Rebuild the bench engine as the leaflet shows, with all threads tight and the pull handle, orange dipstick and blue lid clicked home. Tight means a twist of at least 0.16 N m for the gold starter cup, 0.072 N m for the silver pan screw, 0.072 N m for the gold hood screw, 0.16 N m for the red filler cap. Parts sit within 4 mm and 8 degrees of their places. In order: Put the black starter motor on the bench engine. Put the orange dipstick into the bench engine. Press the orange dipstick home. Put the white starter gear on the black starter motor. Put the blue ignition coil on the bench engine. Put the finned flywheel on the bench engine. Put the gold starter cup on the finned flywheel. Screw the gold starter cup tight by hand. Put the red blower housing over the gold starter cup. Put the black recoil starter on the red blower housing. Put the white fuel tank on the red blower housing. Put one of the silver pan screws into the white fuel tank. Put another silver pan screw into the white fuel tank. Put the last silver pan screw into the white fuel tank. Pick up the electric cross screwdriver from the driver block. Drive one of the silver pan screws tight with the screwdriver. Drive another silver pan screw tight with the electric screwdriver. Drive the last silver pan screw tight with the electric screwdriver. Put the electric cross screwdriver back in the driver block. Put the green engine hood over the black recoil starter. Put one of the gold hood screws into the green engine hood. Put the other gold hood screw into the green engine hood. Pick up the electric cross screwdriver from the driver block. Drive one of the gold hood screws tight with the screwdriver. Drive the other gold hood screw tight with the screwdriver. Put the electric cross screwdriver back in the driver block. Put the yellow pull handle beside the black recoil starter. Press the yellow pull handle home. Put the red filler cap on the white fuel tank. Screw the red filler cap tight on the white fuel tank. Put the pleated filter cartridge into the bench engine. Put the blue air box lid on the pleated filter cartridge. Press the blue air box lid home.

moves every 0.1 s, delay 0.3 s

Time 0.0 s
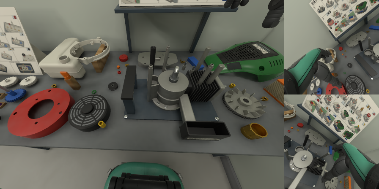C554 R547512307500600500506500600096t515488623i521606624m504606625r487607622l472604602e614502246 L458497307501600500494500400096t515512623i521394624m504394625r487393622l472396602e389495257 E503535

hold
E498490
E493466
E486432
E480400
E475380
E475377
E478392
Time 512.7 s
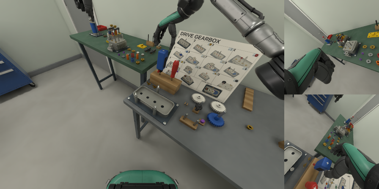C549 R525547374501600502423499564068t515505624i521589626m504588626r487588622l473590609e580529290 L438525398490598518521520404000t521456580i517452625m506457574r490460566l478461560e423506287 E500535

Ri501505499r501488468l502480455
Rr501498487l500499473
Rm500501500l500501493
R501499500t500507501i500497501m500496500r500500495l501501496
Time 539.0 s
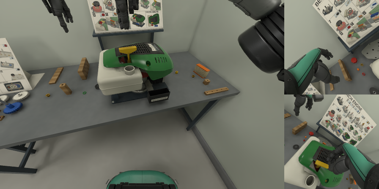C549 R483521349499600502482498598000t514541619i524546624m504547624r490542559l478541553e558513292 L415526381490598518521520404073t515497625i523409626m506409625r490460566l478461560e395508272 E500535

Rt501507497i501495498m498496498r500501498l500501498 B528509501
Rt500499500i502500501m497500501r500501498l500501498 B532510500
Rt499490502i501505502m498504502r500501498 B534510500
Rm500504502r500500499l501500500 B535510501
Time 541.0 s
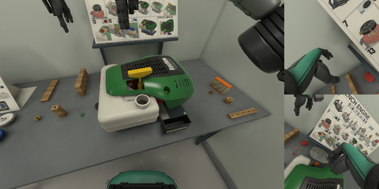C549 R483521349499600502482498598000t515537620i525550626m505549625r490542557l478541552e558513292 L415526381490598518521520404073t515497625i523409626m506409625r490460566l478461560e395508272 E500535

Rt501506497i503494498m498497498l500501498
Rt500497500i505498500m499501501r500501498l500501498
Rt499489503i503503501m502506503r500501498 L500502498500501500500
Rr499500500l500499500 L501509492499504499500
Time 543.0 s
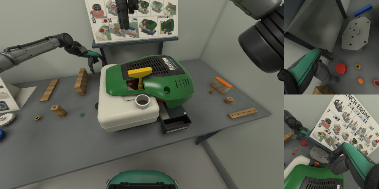C549 R483521349499600502482498598000t514535621i525550626m505550626r490543556l478541551e558513292 L430586384501600501447501415073t515497625i523409626m506409625r490460566l478461560e400533281 E500535

Rt503516492i501493496m499492495
Rt502507496i502496498m498496498l500501498
Rt501498500i505500500m499500500r500501498l500501498
Rt500490502i503505502m501504502r500501498
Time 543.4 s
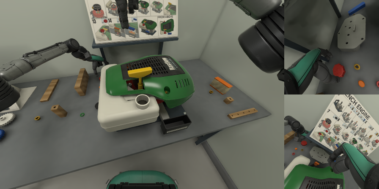C549 R483521349499600502482498598000t513543619i519548624m506547624r490542557l478541552e558513292 L432594386500600500440500420073t515497625i523409626m506409625r490460566l478461560e407538286 E500535

Rm501504502r500501500l501500500
Rt499494502i501502501m501502501r500499503l501499502
Rt502514495i498492497m500493496r500499504l501498504
Rt504530487i495484493m499485491l501499502
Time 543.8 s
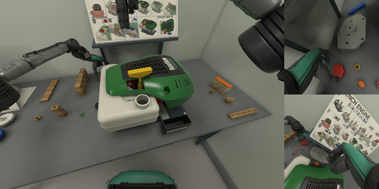C549 R483521349499600502482498598000t514539620i524550625m504549625r490543555l478542550e558513292 L432594386500600500440500420073t515497625i523409626m506409625r490460566l478461560e407538286 E500535

Rt505532484i494483491m499484489r500501500
Rt504521490i497488494m499488493r500501497l500501498 L500500499
Rt502514494i502491496m498493496 L497507499
Rt501505497i502496498m498497498l500501498 L495515498
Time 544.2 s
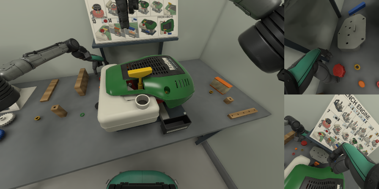C549 R483521349499600502482498598000t514543619i520548624m506547623r490542559l479541553e558513292 L432594386500600500440500420073t515497625i523409626m506409625r490460566l478461560e407538286 E500535

Rt500497500i502501500m499500500r500501498l500501498 L495522498
Rt499489503i501505502m501504502r500501498 L496524499t500499500i500501500m500503500
Ri501504502r500500501l500500501 L498521499t500497500i500504500m500505500
Rr500499503l501499503 L500514500m500505500
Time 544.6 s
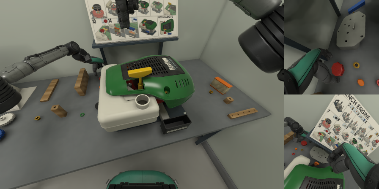C549 R483521349499600502482498598000t514544619i524547624m504547623r490543556l478542551e558513292 L431598386500600500440500420073t515497625i523409626m506409625r490460566l478461560e407540286 E500535

Rt501512496i498493497m500494497r500498504l501498504 L500506500t500497500i500504500m500505500
Rt504528488i495485493m499486492 Lt500497500i500504500m500505500
Rt506534482i494482490m499483488r499500500l501500500 Li500504500m500505500
Rt504525487i496488493m498487491r500501498l500501498 Lt500497500i500504500m500505500
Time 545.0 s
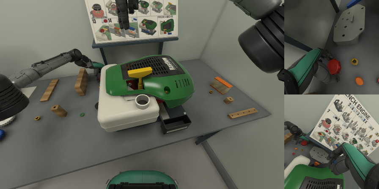C549 R483521349499600502482498598002t513534621i525552626m505551625r490543557l478542552e558513292 L430606386500600500440500420066t515495625i523413626m506414625r490460566l478461560e408544286 E500535

Rt502516492i497494497m497491495 Lt500497500i500504500m500505500
Rt502508496i500496498m497495497r500501498l500501498 Lt500497500i500504500m500505500
Rt501499499i502499500m497499500r500501498l500501498 Lt500497500i500504500m500505500
Rt500491502i502504502m498503502r500501498 Lt500496500i500505500m500505500
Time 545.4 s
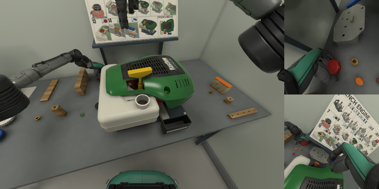C549 R483521349499600502482498598000t514544619i522546624m507548624r490542558l479541553e558513292 L430606386500600500440500420059t515492625i523417626m506419625r490460566l478461560e408544286 E500535

Rt500490502r500500499 Lt500501500i500505500m500500499
Rr500499502l501499502 Li500506500m500499500
Rt501510496i498493497m500494496r500498504l501498504 Li500506500
Rt504527489i495485493m499486491r500499503l501499503 Li500501500
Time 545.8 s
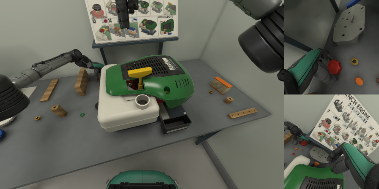C549 R483521349499600502482498598000t514542619i524548625m504548624r490543555l478542550e558513292 L430606386500600500440500420052t515490625i523422626m506424626r490460566l478461560e408544286 E500535

Rt505533483i494483490m499483488r500500501l500500501 Lt500492499i500502499m500503499r500500499l500500499
Rt504525488i495489494m498488492r499501498l500501498 Lt501484498i500505498m500507498r500500497l501500497
Rt502516492i496494497m497492495 Lt501481498i499509498m500508498
Rt501508496i499495498m497496498r500501498l500501498 Lr500500497
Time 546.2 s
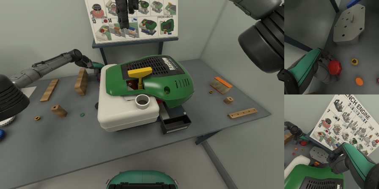C549 R483521349499600502482498598000t515542618i524546624m505547623r490542558l479541553e558513292 L430606386500600500440500420052t515492625i523427626m506423626r490460566l478461560e408544286 E500535

Rt499500499i501498499m497500500r500501498l500501498 Lt501482498i499512498m500510498r500500497l501500498
Rt498492502i501503501m497504502r500501498 Ll501500498
R500498500t498489503i501504502m500504503 L500490500m500509498r500500497l500500498
R500497500t499491503r500499502l501499502 L500478499r500500497l500500498e494486498
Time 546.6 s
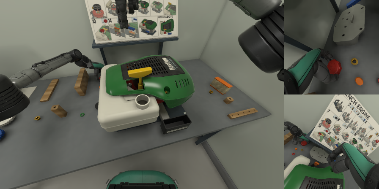C549 R483521349499600502482498598000t516544619i525548624m506547623r490543556l478542551e558513292 L430606386500600500440500420048t515488624i524426625m506425625r490460563l479461557e408544286 E500535

R500497499t500501500i499498499m500499499r500498504l501498504 L498466493
R500497498t503519493i496489495m500490494 L495461485r500499497l500499498
R500497499t505533484i494483491m499483489 L493460474
R500496500t505530484i495485492m499485490r500501499l500501499 L494461465
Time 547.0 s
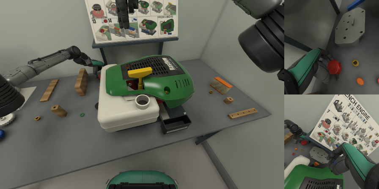C549 R483520349499600502482498598002t514535621i526552626m505551626r490543556l478542551e557512292 L430600385500600500440500420047t515489624i524427625m506426625r490460559l479461554e407542285 E500535

R500497500t503520490i496489495m500490494r500501497l500501498 L497463460t502481498r500499499l500499498
R500497499t501512494i499491496m498494496 L501463458e469481465
R500497499t500504498i501495498m498498499r500501498l500501498 L505463458
R501497499t499495501i502500500m500502501r500501498l500501498 L509464458r499499499
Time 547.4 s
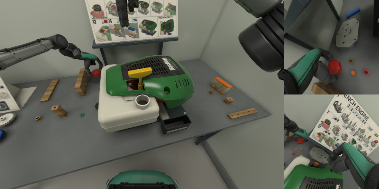C549 R483519349499600502482498598000t515545619i522548624m506546623r490542558l478541553e557512292 L428584374500600501440500420047t515489624i524427625m506426625r490459557l478460552e393534276 E500535

R500496500t499489503i501504502m502505503 L513465459
R500494500r500500501l501499501 L516465460499502499500
R500493500r500499503l501499503 L519466460499506499500
R500493499t501510496i498493497m500495497r500499504l501498504 L521467460499511500500
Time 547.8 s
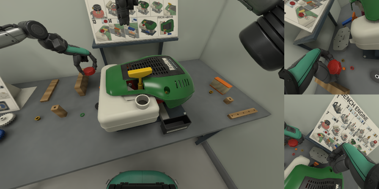C549 R483518349499600502482498598000t515543619i524549625m504547623r490543555l478542550e557511292 L430569356500600501440500420047t515489624i524427625m506426625r490458556l478459551e382527262 E500535

R500493500t504526488i496485493m499487492 L524468461499515500500
R501493500t505533483i494482491m499483489r499500500l501500500 L527469462499517500500
R501493500t504525487i495489494m498487491r500501497l500501498 L529471462499518500500e499491498
R501493500t502517492i496494497m497491495 L531472463499518499500e502491499
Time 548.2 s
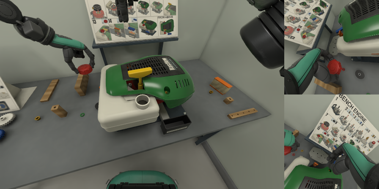C549 R483515349499600502482498598000t514540620i524547625m505548624r490542558l479541553e556510291 L438555339500600501432500427047t516489624i524427625m506426625r490458556l478459551e377525253 E500535

R500493499t501509496i499496498m497495497l500501498 L533473463499518499500e504491504
R500493499t500501499i502498500m497499500r500501498l500501498 L535475464499518500500e505490507
R500494500t499492502i501503502m497503502r499501498 L537477466499518500500
R500496500t500490502i501504501m501504502r499500499 L540478467499519499500
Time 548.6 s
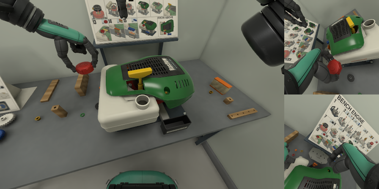C549 R483513349499600502482498598000t515544619i523548624m508547624r490543556l478541552e555508291 L450544323500600501416500446047t516489624i524427625m506426625r490458556l478459551e377522251 E500535

R500497500i501503501r500499502l501499502 L542482468500519499500
R500497500t501501500i500499500m500499499r500498504l501498503 L544485469500518500500
R500497500t502519493i497490496m499490494r500499504l501498504 L546488471499517500500e518486523
R500497500t505532485i494482491m499483489r500500502l500500502 L548492473499518499500e522486525
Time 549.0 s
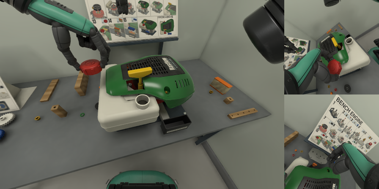C549 R483510349499600502482498598000t514537621i525550625m505550626r490543555l478542550e554507290 L466534308500600500404500471047t516489624i524427625m506426625r490458556l478459551e379518256 E500535

Rt505530484i494484491m500485490r500501499l500501499 L549499477500518499500e528487528
R500498499t503519491i496489494m501492495r500501497 L548505481500517499500e529491528
R501497500t501510495i499491496m499495497l500501498 L536508488500512500500
R500497500t500502498i501495498m499499500r500501498l500501498 L520510494499507500500
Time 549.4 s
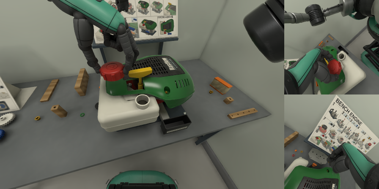C549 R483509349499600502482498598000t515546618i523547625m504545622r490542559l478541554e553506290 L485530296500600500400500497047t516489624i524427625m506426625r490458556l478459551e388512266 E500535

Rt499494501i503498500m500503502r500501498l500501498 L507506498
R499499499t499487503i501503501m502506503r500501498l500501498
R500499499t498489503i500503501m501505503r500500501l501499501
Rr500499503l501498503
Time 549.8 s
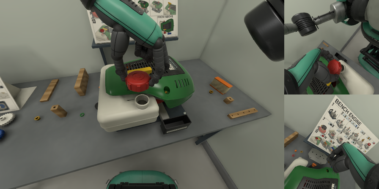C549 R483508349498600502482498598000t515546618i525548625m504545622r490543556l478542551e553506290 L498533291499600500401499513047t516489624i524427625m506426625r490458556l478459551e397509275 E500535

Rt500502500i499500500m500499500r500498504l501498504 L501500500
Rt502520493i497493496m499491494r500498503
Rt505533484i495486492m499484489r500499501l500500501
Rr500501498l500501498
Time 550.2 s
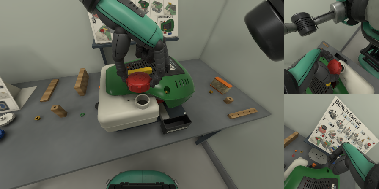C549 R483508349499600502482498598000t514535621i524548625m505550625r490543557l478541552e553505290 L498534291500600500401500512047t516489624i524427625m506426625r490458556l478459551e398510275 E500535

Rt504518491i498492495m501492495r500501497 L500499500
Rt501508496i499495498m499495498
Rt499500499i500499500m499499500r499501498l500501498
Rt498492502i499504502m499503502r499501498
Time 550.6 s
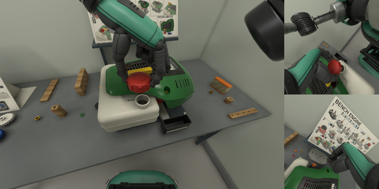C549 R483508349499600502482498598000t515545619i523547624m506546623r490542558l478541552e553505290 L498534291500600500401500512047t516489624i524427625m506426625r490458556l478459551e398510275 E500535

Rt499490503i500504502m501504503 L501502499501500499500
Rm500503502r500499502l501499502 L503507498502500499500
Rt500501500i499498499m500499499r500499504l501498503 L504511498
Rt502519493i497490496m500491494r500499504l501499503 L504513498502500500500
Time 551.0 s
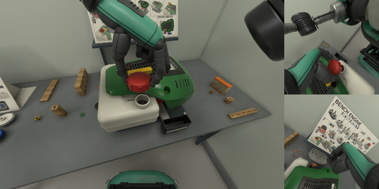C549 R483508349499600502482498598000t515541620i525549625m505547624r490543555l478542550e553505290 L499534291500600500401500512047t516489624i524427625m506426625r490458556l478459551e398510275 E500535

Rt505533484i495484491m499484489r500500501 L503514499
Ri496488493r500501498l500501499 L501514499
Rt503519491i498492496m499491495l500501498 L501514499
Rt501509495i500495497m498495497r500501498 L500514500
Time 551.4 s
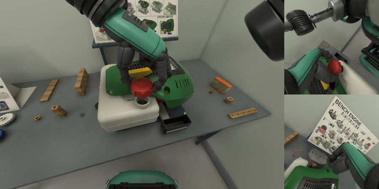C549 R483508349499600502482498598000t514541620i523545624m504546623r490542559l478541553e553505290 L500538291501600503401500512047t516489624i524427625m506426625r490458556l478459551e397511275 E500535

Rt500501499i500499500m497499500r500501498l500501498 L500511500
Rt499493502i499504502m498503502r500501498l500501498 Le498500499
Rt499491502i500504502m501504502l500500499 L500501499t503481498i498511498r500499500
Rr500499502l501499502
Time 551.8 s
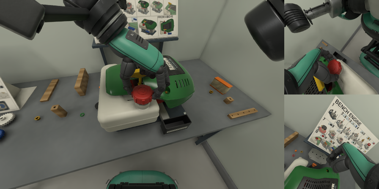C549 R483508349499600502482498598000t515544619i525546624m505547623r490543557l478542551e553505290 L500545291501600503401500512047t516489624i524427625m506426625r490458556l478459551e397513276 E500535

Rt500501500i499498499m500499499r500498504l501498503
Rt502519493i497490495m499491494l501499503
Rt505532484i495483491m499484489r500500501
Rm500486491r500501498l500501499
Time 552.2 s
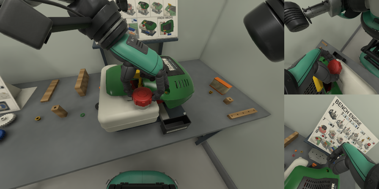C549 R483509349499600502482498598000t514536621i525551626m505550625r490543556l478542551e553506290 L500546291501600503401500512048t517489624i524427625m506426625r490457556l478459551e396514276 E500535

Rt503516492i497490495m501493496l500501498 Lt500481498
Rt501507496i501492497m499496498r500501498
Rt499499499i501497499m498501501r500501498l500501498
Rt497491502i499503502m498504503r500501498l500501498 L500501500
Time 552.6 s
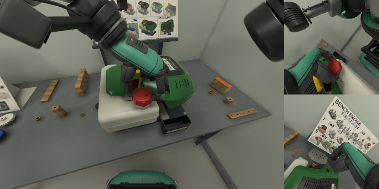C549 R483509349499600502482498598000t515546619i521549625m506545622r490543558l478541552e553506290 L500546291501600503401500512048t517489624i524427625m506426625r490457556l478459551e396514276 E500535

Rt498489503i500504502m501506504l500500499 L500503500
Rm501505503r500499502l501499502 L500505501500499500500
Rt499495502i499500500r500498503l501498503 L501505500
Rt502514495i497491496m500493495r500498504l501498504 L501505500
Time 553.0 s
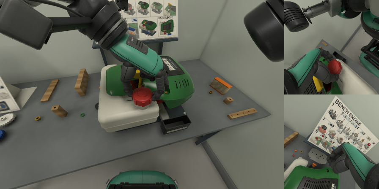C549 R483509349499600502482498598000t515544618i525549625m504545623r490544555l478542550e553506290 L500546291501600503401500512048t516489624i524427625m506426625r490457556l478459551e396514276 E500535

Rt504530486i495485492m499485490l501499502 L500505499
Rt505534483i495484491m499483489r500501500l500501500 L500505500
Rt504522490i498489494m499490494r500501497l500501498 L500504500
Rt503513494i503492496m498494496 L500504500
